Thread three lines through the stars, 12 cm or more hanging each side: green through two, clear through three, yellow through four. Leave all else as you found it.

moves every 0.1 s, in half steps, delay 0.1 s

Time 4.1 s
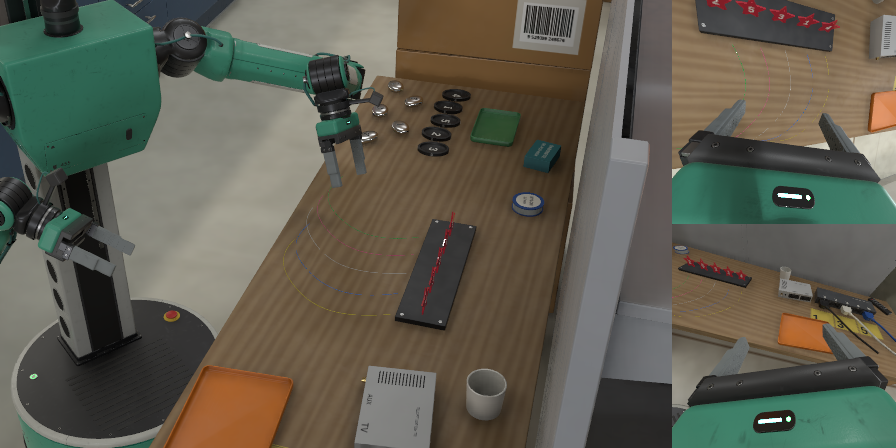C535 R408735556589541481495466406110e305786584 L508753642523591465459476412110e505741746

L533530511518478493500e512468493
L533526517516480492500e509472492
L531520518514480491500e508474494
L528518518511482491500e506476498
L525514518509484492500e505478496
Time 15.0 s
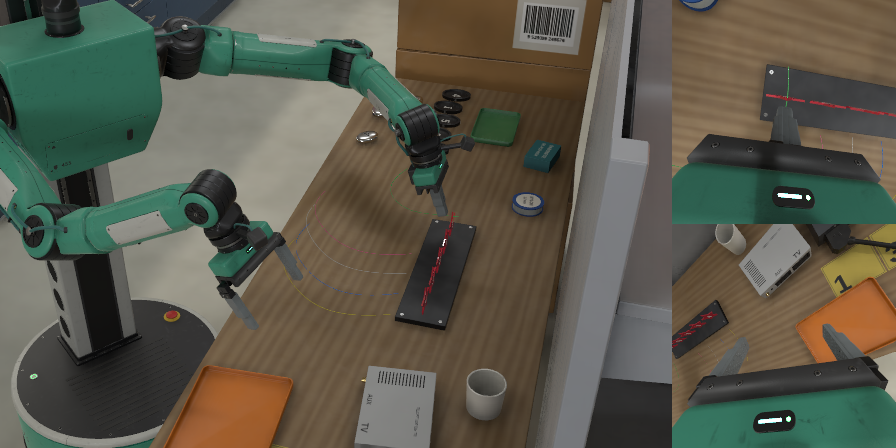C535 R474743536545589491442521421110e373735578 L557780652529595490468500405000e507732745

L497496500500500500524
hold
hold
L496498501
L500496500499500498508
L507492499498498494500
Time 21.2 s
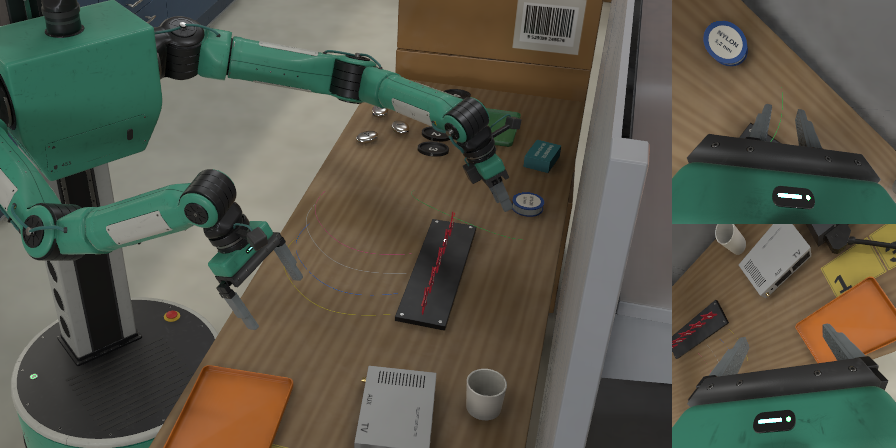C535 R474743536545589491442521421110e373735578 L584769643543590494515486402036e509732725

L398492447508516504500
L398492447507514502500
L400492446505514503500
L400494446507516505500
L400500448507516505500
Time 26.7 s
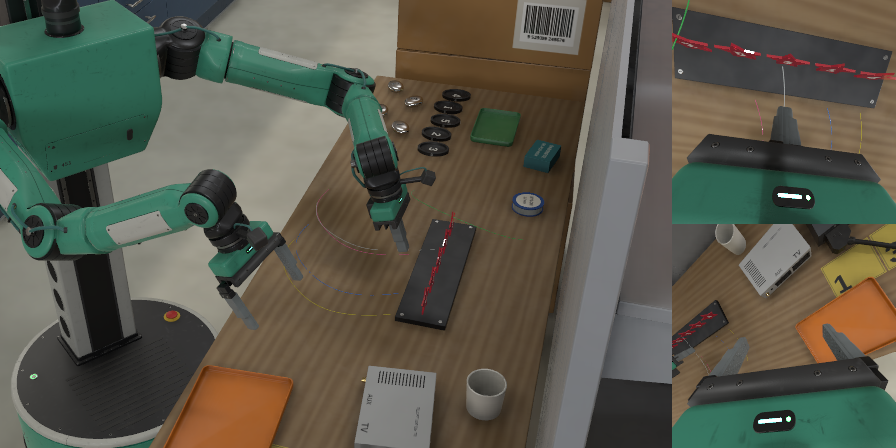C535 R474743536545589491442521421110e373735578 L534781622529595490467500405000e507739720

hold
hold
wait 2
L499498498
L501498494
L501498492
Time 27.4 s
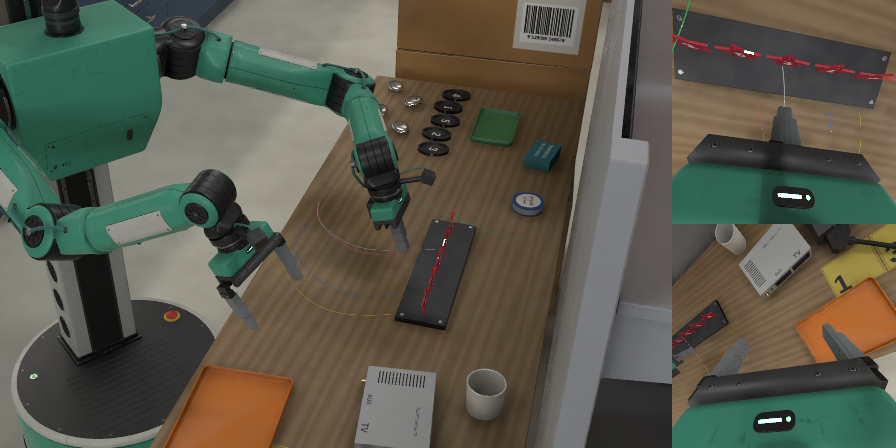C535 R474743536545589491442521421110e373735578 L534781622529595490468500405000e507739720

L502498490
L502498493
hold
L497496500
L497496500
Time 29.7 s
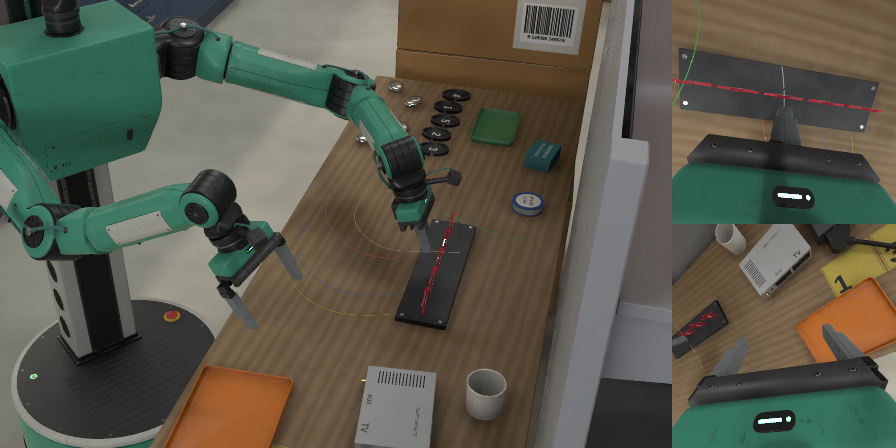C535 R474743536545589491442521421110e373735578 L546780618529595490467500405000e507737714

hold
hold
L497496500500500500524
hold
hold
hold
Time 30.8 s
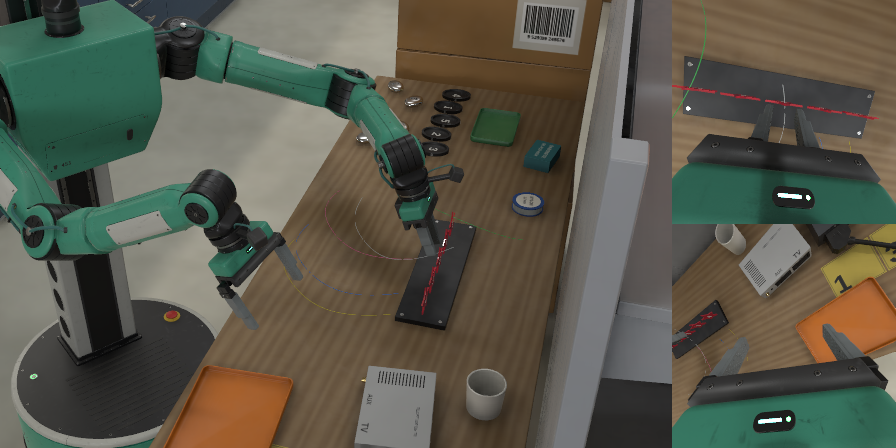C535 R474743536545589491442521421110e373735578 L551778618535593489470500405032e507736715

L530496493496494483500
L523498496496496485500
L514500498
L506500501499500496500
hold
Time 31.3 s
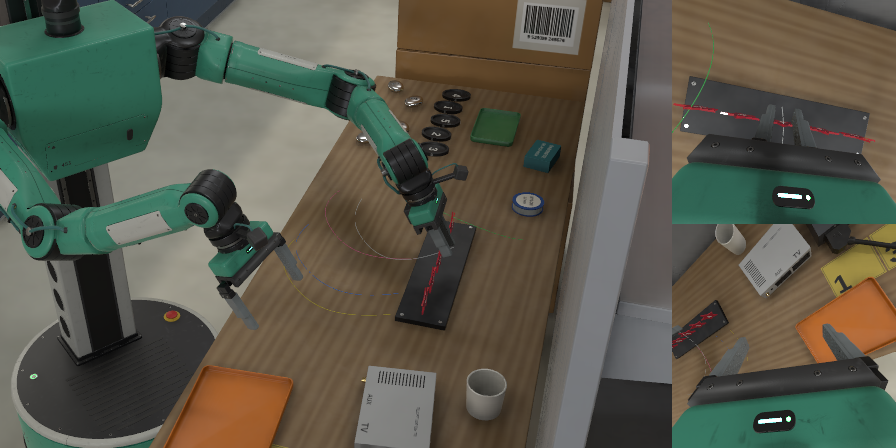C535 R474743536545589491442521421110e373735578 L557778617545588487472500404026e507737714

hold
hold
L498498501500500500488
L501500502500500500474
hold
hold
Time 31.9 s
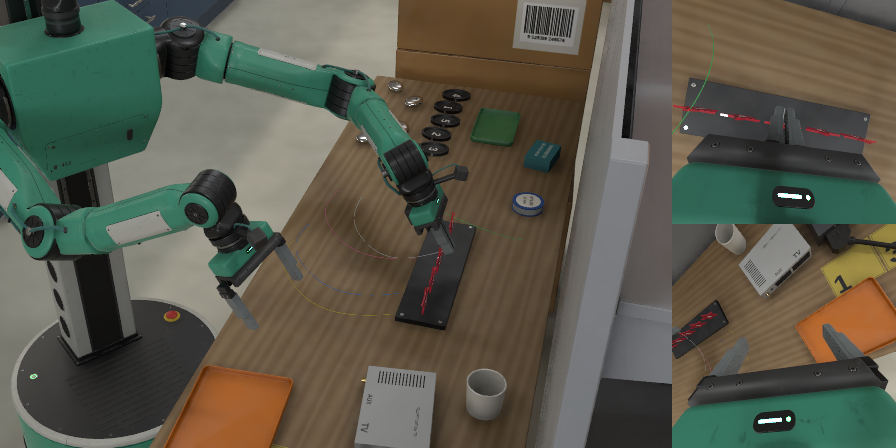C535 R474743536545589491442521421110e373735578 L557779617545588487472500404000e507737714

L503496500
L510494499497498500500
L523492496494492499500
L537490495491486502500
L550492495486478502500
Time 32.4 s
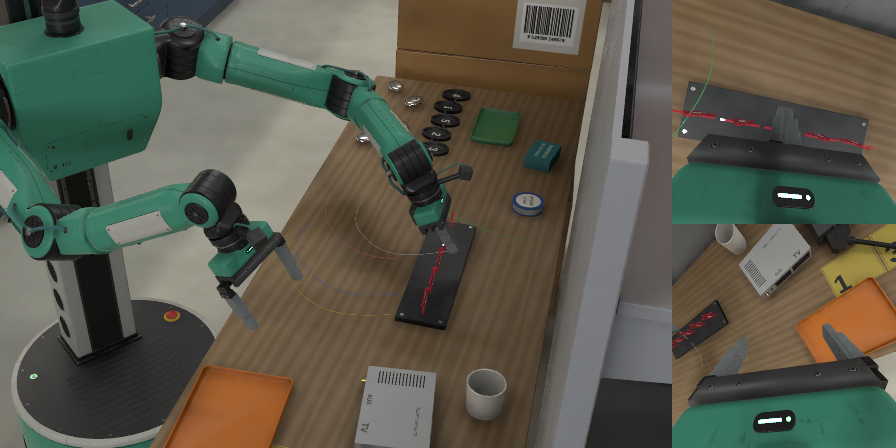C535 R474743536545589491442521421110e373735578 L561778616545588487476498403000e507737712

L558496498483470501500
L558502501481468503500
L559506502480468501500
L558514504480466501500
L558520507480466501500
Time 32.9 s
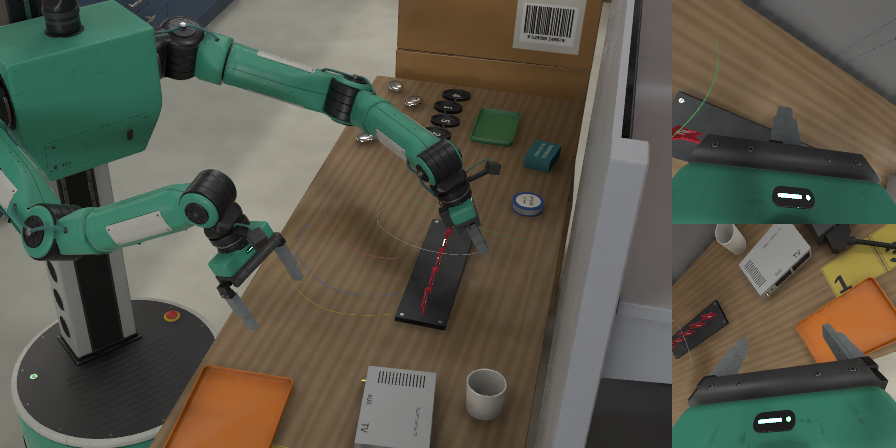C535 R474743536545589491442521421110e373735578 L577779616547587485503481402000e506737705

L555526506480468501500
L550526507482472500500
L536520506486478499500
L524512506492486499500
L508504504497494500500
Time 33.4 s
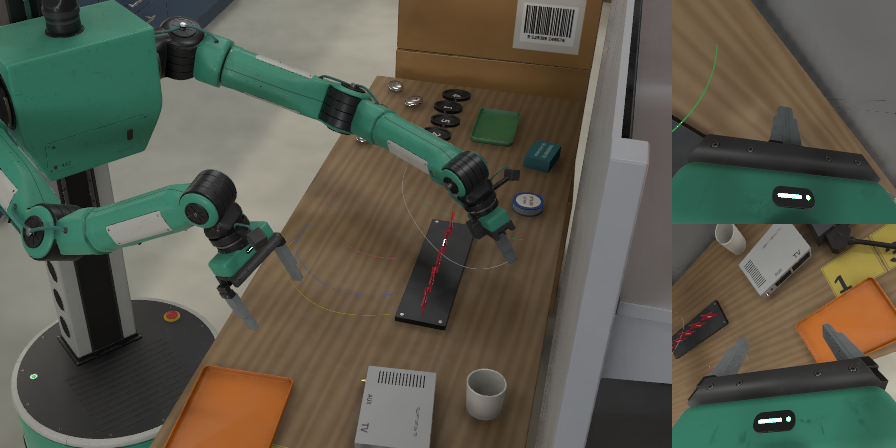C535 R474743536545589491442521421110e373735578 L591786617549585484528467410000e504738699

hold
L496496501499500498500
hold
hold
hold
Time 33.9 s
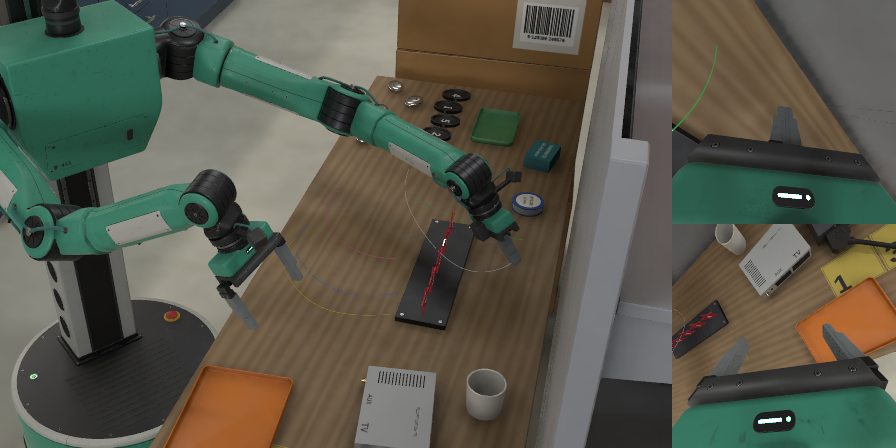C535 R474743536545589491442521421110e373735578 L591787617550585484529466411000e504738699

hold
hold
hold
L498496501500500500527
hold
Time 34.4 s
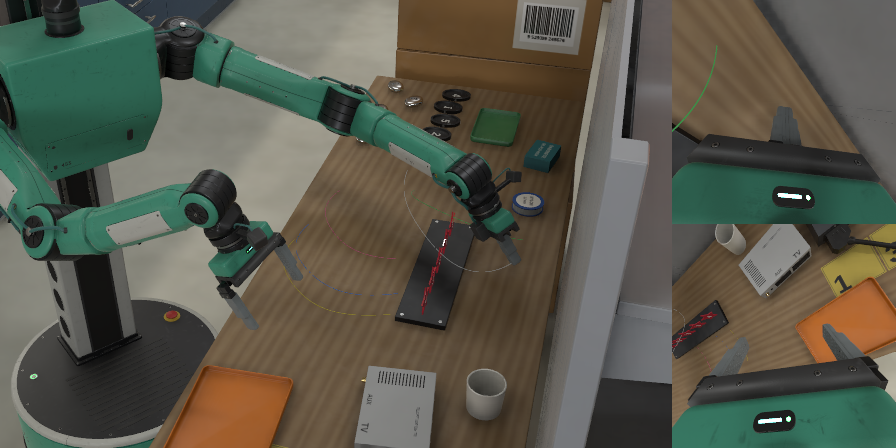C535 R474743536545589491442521421110e373735578 L592787617550585484529466410000e504738699

L496496501
hold
L494488502500500500506
L491476502503502500500
L487456503504504502503
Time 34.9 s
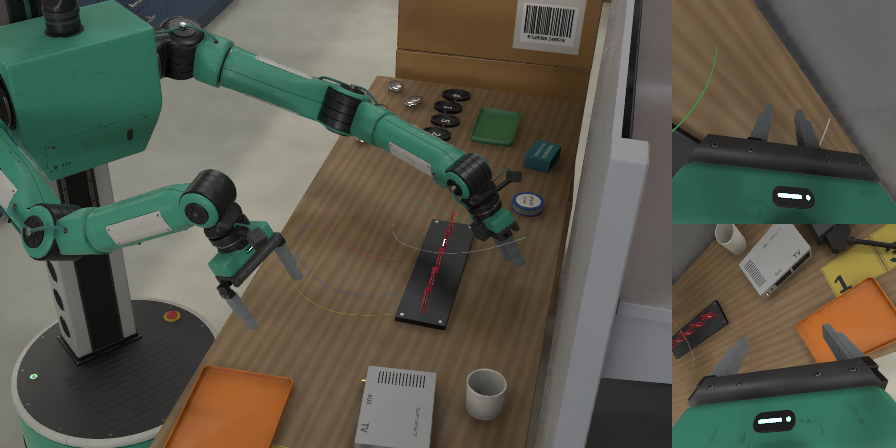C535 R474743536545589491442521421110e373735578 L591785617550585484529466410033e504738699

L477436504507508502500
L462430495507512502500
L445440484510512502500
L428458467510514502500
L412476451511514504500
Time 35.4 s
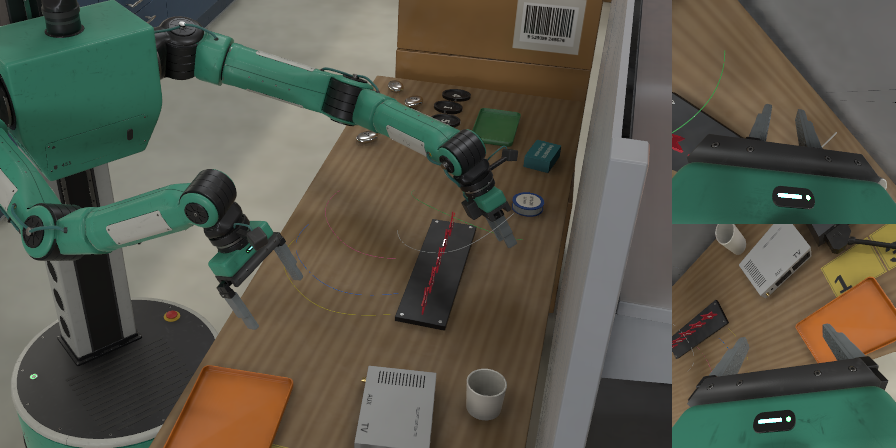C535 R474743536545589491442521421110e373735578 L582771615547587486521473406036e506733702

L404488445511514504500
L399490441511514504500
L401490447511514504500
L401490444511514504500
L403492446511514504500
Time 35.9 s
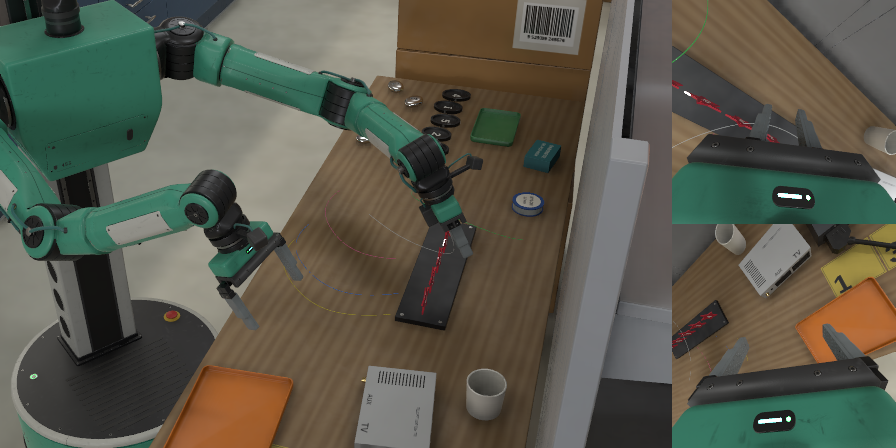C535 R474743536545589491442521421110e373735578 L557768601542590488509483402036e504734694

L401496447511514504500
L402508454509514505500
L402524464509512505500
L403540472511514504500
L404548476510514502500
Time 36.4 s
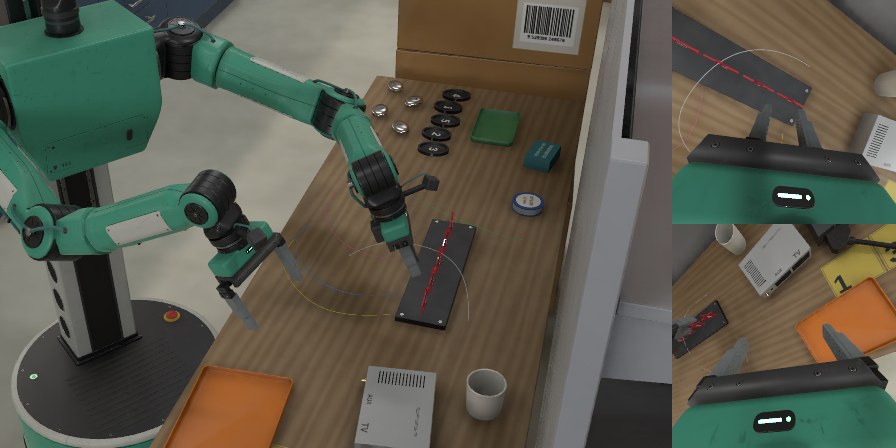C535 R474743536545589491442521421110e373735578 L531771589538592492497493400036e499736684

L409552482509512505500
L422550487509510511500
L441542492507508515500
L462532498504506517500
L480518501502502514500
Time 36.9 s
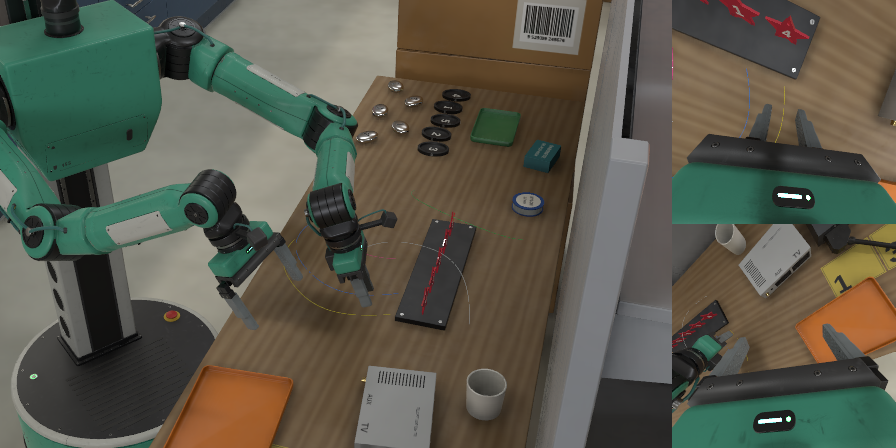C535 R474743536545589491442521421110e373735578 L512784585530595496487500401036e495743680

L490508501502500509500
hold
L496498501
hold
hold
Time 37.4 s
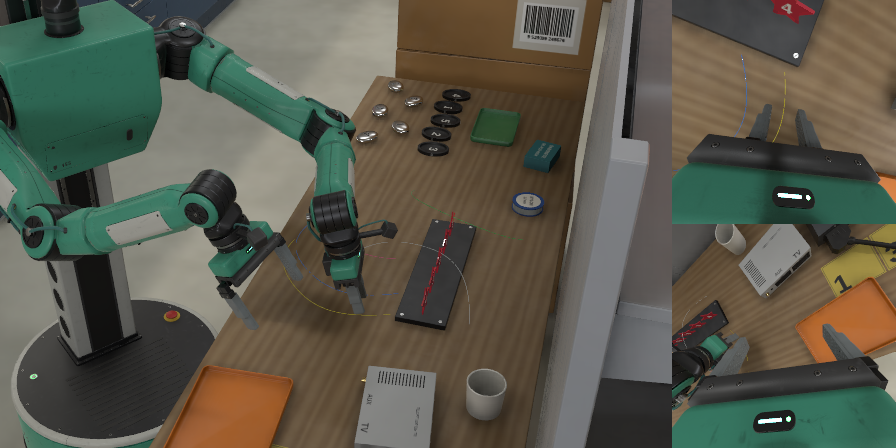C535 R474743536545589491442521421110e373735578 L510786585524597497487500401036e494743680

L498498501
L497500500500500503488
L496504501501500507500
L493512501502500514492
L492518499502500522500
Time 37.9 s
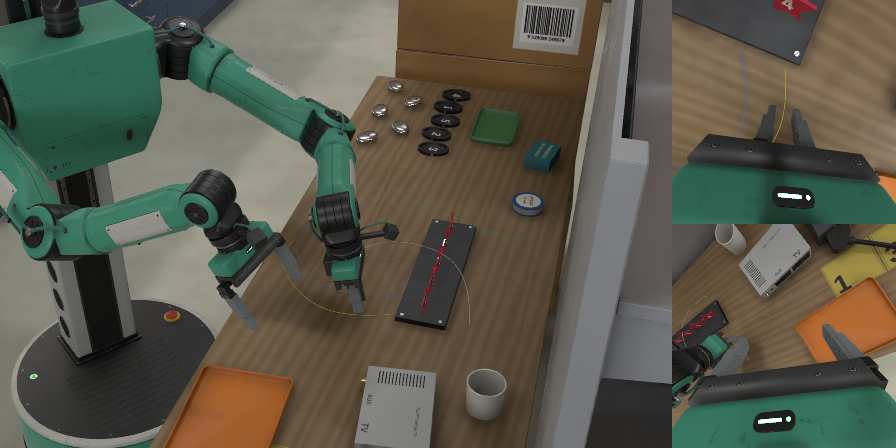C535 R474743536545589491442521421110e373735578 L509788585519598498487500401016e494744679

L492520499502500522497
L494518499502498514500
L494514499501498507500
L496510501
hold
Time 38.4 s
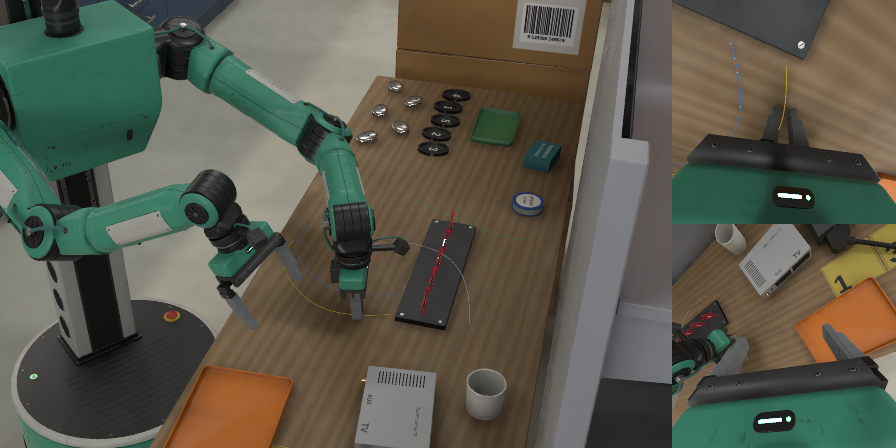C535 R474743536545589491442521421110e373735578 L508793584507600500488500401013e492746678

L498502501
hold
hold
L498502501500500500487
hold
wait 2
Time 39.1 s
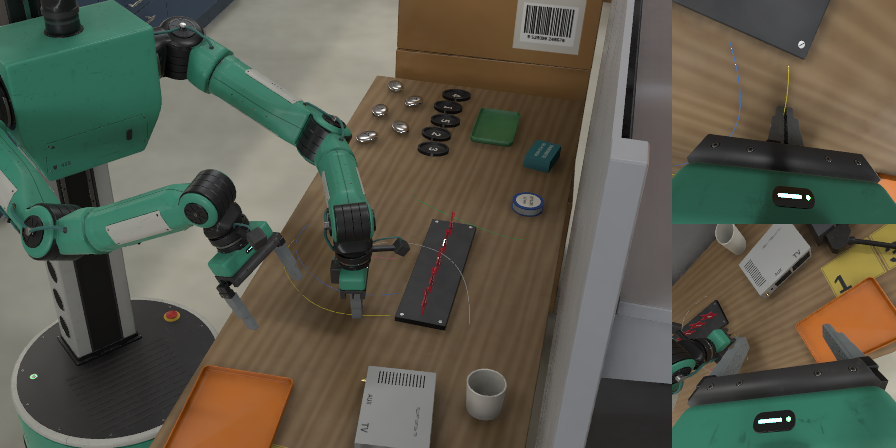C535 R474743536545589491442521421110e373735578 L508793584507600500488500401000e492746677

L498498501500502497500
L497488503498506494500
L496470501497510490500
L497448500496514483500
L505444503496516480500
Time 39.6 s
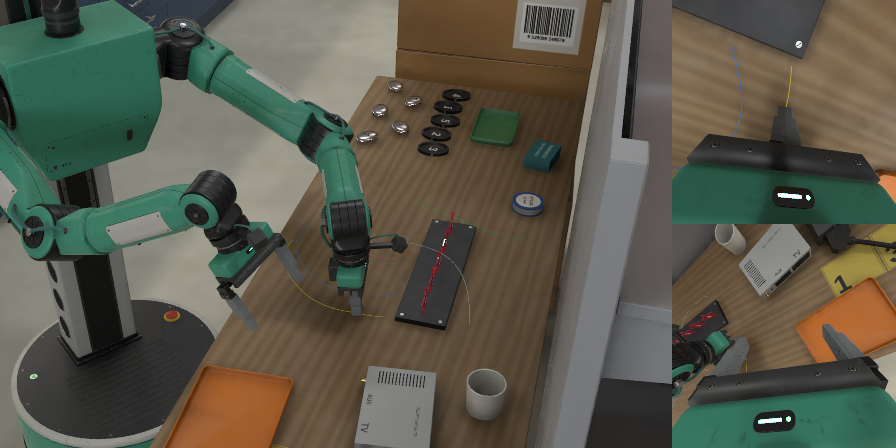C535 R474743536545589491442521421110e373735578 L508789584512599498483500402000e494744679

L519456510496514483500
L538472518497514484500
L553486523496512485500
L553494523497510490500
L545498520498508491500
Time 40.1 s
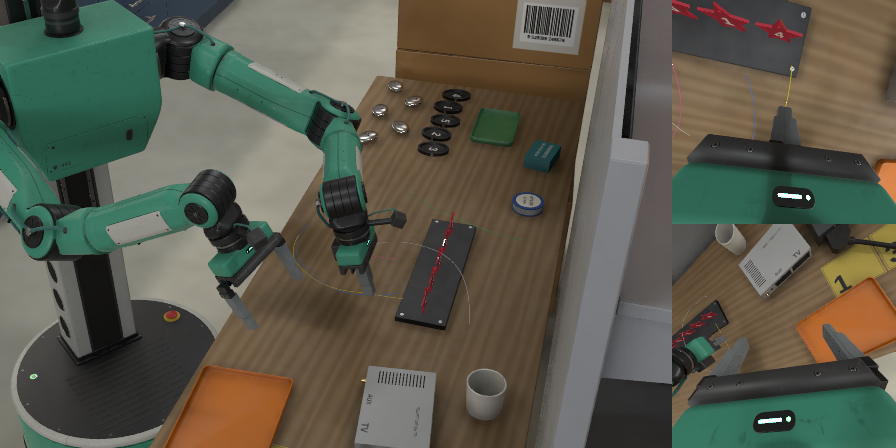C535 R474743536545589491442521421110e373735578 L518781588526596491470500405000e499740687

L529498510
L511498504
hold
hold
hold
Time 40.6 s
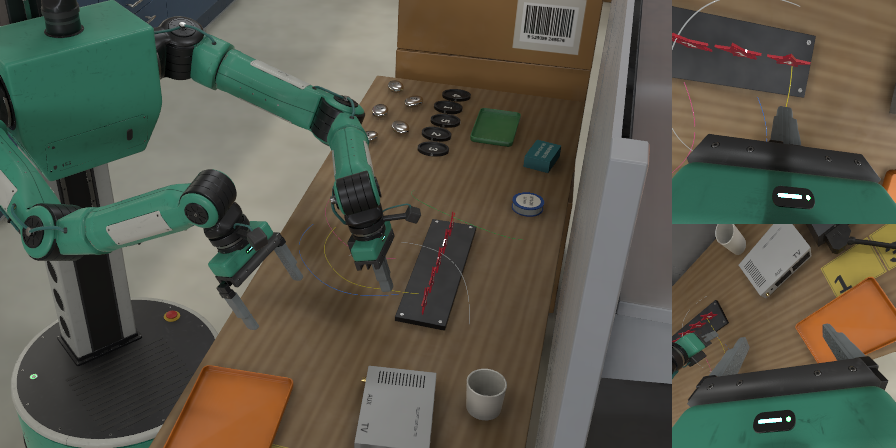C535 R474743536545589491442521421110e373735578 L523781590529595490468500405000e500740688

hold
hold
L500496500
L503496503
L504494505
L504496505
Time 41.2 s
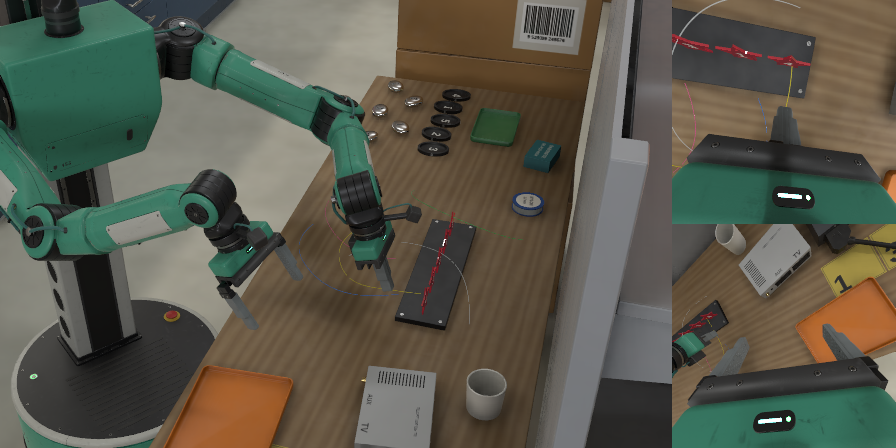C535 R474743536545589491442521421110e373735578 L524781590529595490468500405000e500739689

L504496502
hold
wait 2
L497496503
hold
L500496500
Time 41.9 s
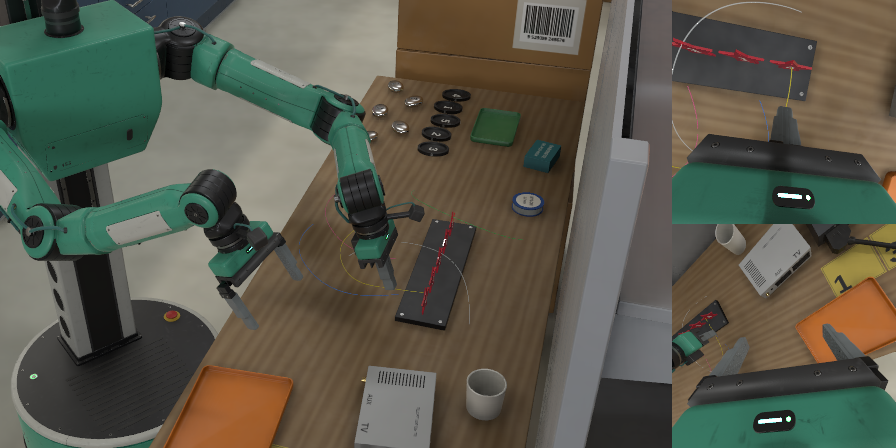C535 R474743536545589491442521421110e373735578 L525781590529595490468500405000e500739689

L502498499
L504498499
L504498499
L510494497
L518494493
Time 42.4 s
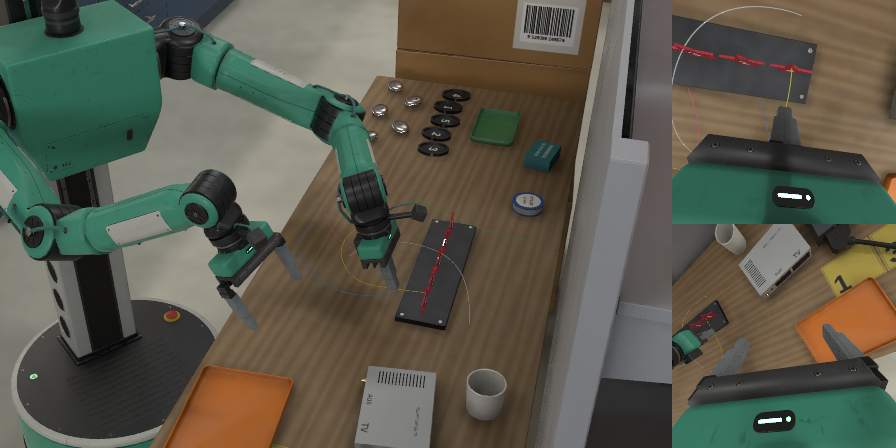C535 R474743536545589491442521421110e373735578 L527781590529595490468500405000e500739688

L526492491
L529492488
L531490490499500498500
L525492492
L513494494
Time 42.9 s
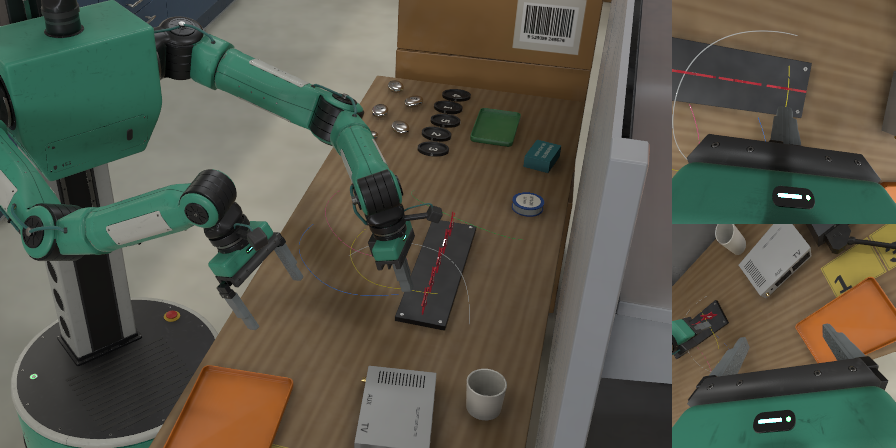C535 R474743536545589491442521421110e373735578 L535779587529595490468500405000e499736684

L503496497
hold
hold
L497496503500500500524
hold
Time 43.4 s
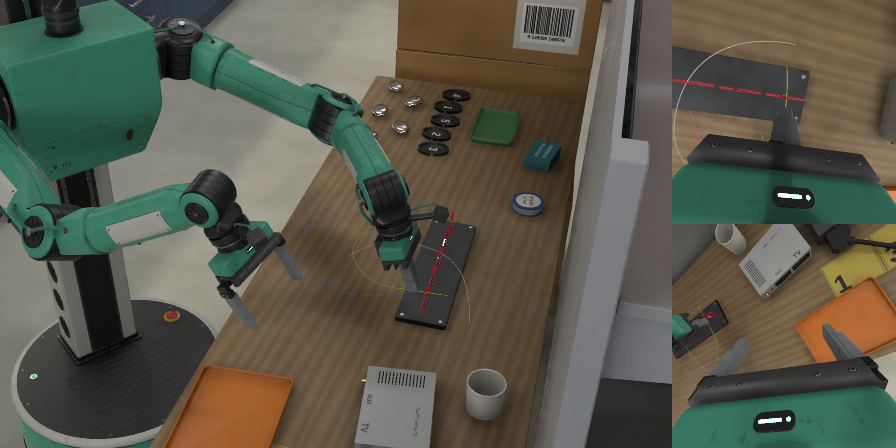C535 R474743536545589491442521421110e373735578 L536779587529595490468500405012e499736684

L497496500
hold
L500496500500500497508
L507492499499498493500
L519490495497496490500
